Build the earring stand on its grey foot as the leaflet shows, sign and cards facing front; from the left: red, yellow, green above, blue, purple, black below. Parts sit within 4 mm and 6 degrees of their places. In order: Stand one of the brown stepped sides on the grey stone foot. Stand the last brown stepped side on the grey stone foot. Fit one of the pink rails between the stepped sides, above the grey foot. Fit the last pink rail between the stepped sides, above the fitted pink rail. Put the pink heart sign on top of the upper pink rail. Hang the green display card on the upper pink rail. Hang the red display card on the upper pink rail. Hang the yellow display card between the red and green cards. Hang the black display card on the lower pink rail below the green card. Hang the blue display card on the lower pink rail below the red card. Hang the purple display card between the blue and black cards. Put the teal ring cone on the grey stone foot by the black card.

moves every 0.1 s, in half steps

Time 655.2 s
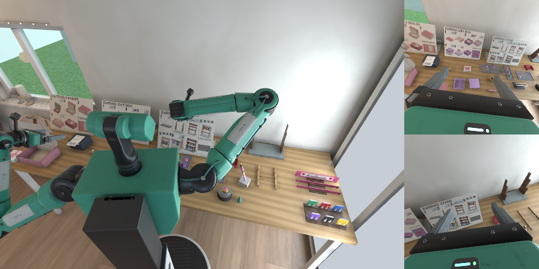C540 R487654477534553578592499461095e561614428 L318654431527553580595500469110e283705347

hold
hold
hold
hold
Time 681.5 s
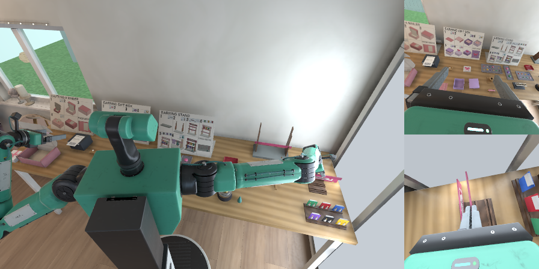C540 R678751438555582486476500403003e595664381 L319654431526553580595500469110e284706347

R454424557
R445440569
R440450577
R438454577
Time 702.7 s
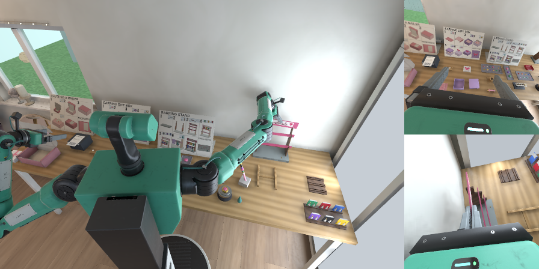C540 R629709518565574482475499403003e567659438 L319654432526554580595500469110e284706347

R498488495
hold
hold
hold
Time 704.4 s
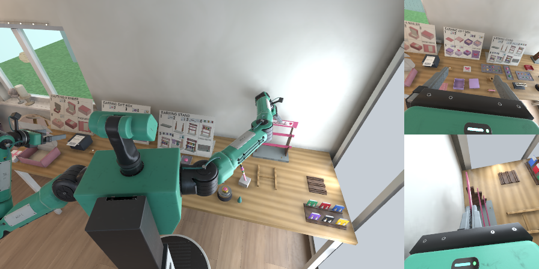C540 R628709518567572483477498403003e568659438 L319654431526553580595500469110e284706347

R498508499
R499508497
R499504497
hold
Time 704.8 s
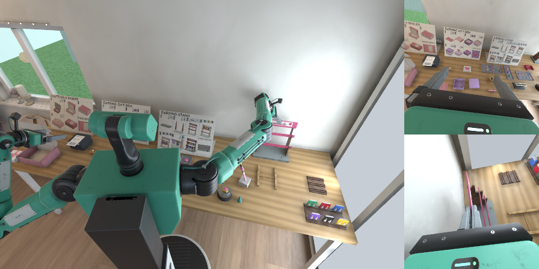C540 R627710518568571483477499403003e567660438 L319654431526553580595500469110e284706347

hold
R501498496
R500494496
R500494494
R498496493500502500500
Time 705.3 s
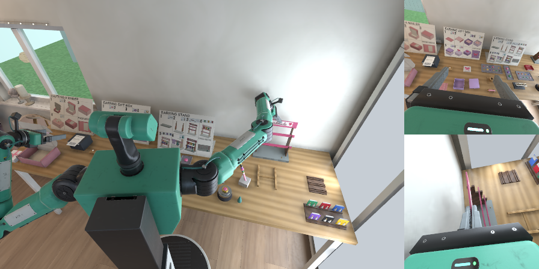C540 R628710518567572483477498403003e568660438 L319654431526553580595500469110e284706347

hold
R497496497
hold
hold
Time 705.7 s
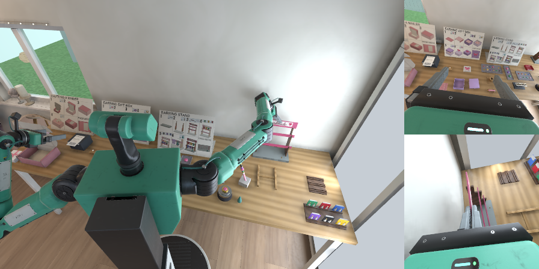C540 R627709518567572482476498403003e568659437 L319654431526553580595500469110e284706347

R500502496
R499506497
R501508498
R499506497
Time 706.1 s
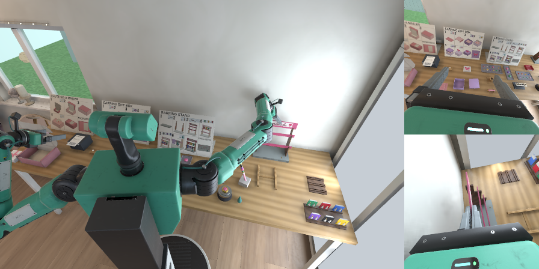C540 R627711518567572482476498403003e568660438 L319654431526553580595500469110e284706347

R499504497
hold
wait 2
R499500497
R499504497
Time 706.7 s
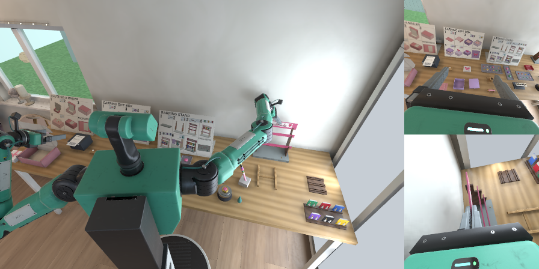C540 R627712518567572482476498403003e568661438 L319654431526553580595500469110e284706347

R499506497
R499506497
hold
hold
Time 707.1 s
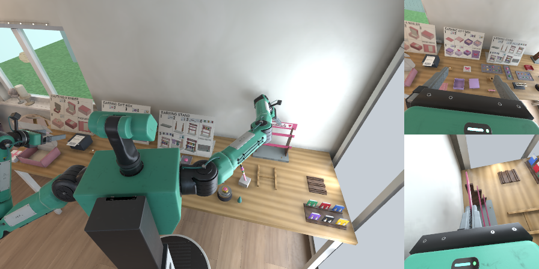C540 R627713517568571482476498403003e567661438 L319654431526553580595500469110e284706347

R501504498
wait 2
R501506496500500504500
R503508497502500505500
R503510499502500507500
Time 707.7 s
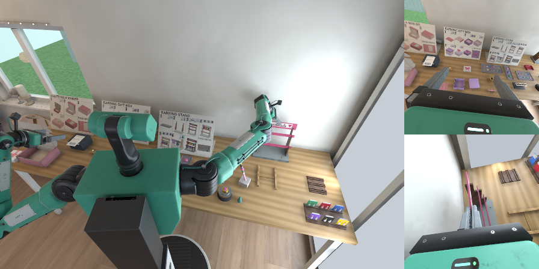C540 R627713518568572482476499403004e567661438 L319654431526553580595500469110e284706347

R503512497
hold
R503512497
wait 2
R501504496501500503500
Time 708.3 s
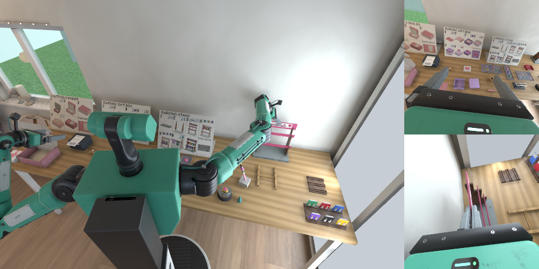C540 R627713518567572482476499403003e567661438 L318654431526553580595500469110e284706347

R500500496500500500514
R501498496500500500512
hold
hold
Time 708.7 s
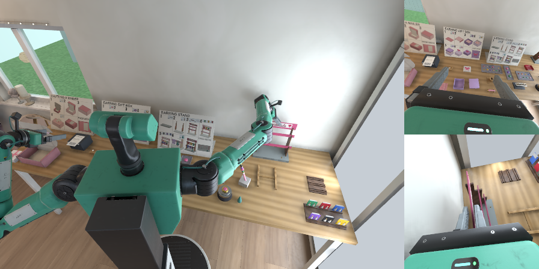C540 R627713518567572482476498403015e568661438 L319654431526554580595500469110e284706347

hold
hold
hold
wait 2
R499480497
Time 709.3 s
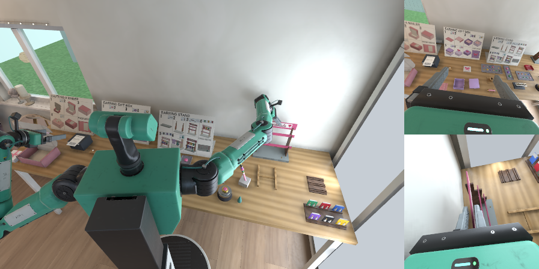C540 R627713518567572482476499403015e568661438 L319654431526553580595500469110e284706347

R500460496
R498448493
R497444490
R492432476
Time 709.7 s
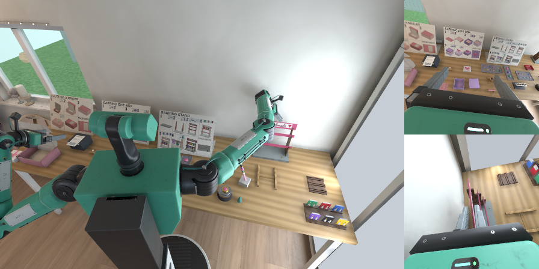C540 R627703517567572483476499403015e569657436 L319654431526553580595500469110e284706347

R486420460
R473416449
R462416444
R452420447
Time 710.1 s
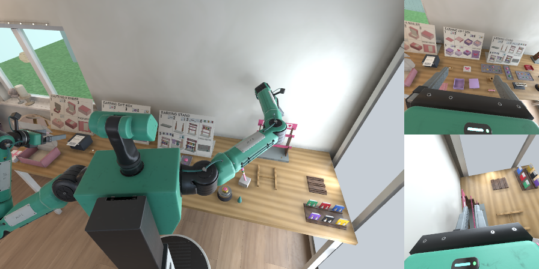C540 R621686508567572483476499403015e578650424 L319654431526553580595500469110e284706347

R450428453e519472467
R458444464
R470460473
R482480485
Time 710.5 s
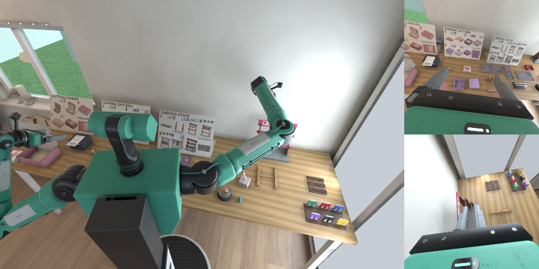C540 R612673500567572483476499403015e582645417 L319654431526553580595500469110e284706347

hold
hold
R501498498
hold
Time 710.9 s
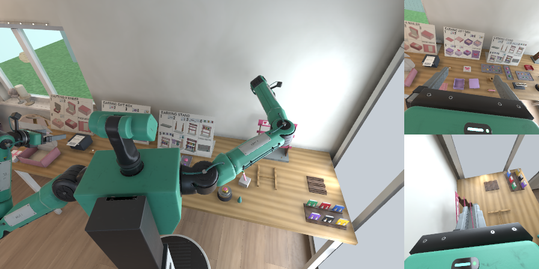C540 R612673499567572482476498403015e582645417 L319654431526553580595500469110e284706347

R499498497
R496500499
R496502500500498500500
R492504503497494501500
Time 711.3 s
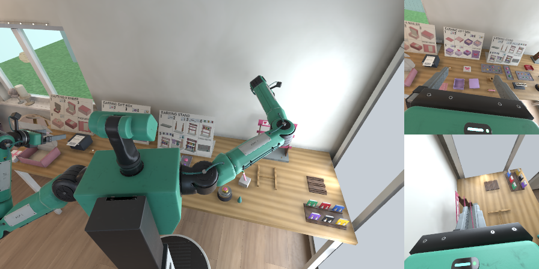C540 R611673500567572483477498403015e582645417 L319654431526553580595500469110e284706347

R487508506497492503500
R484510509498490506500e498512506
R481512510498490506500e498520506
R479514509496488505500e498522512
